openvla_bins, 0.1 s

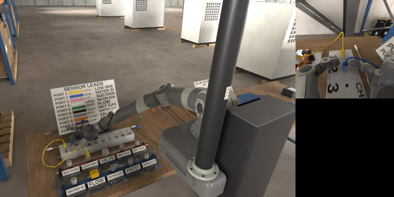R -460 267 1257, -86 50 -5, -31 -44 84, 27, tips 0 -26 157, 30 120 161, 0 24 160, -30 123 159. Base. Camera 898, 3 -89 -45

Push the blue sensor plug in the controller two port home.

129 128 128 128 128 128 45 128 128 128 128 128 128 128 128 128 128 128 128 128 128 128
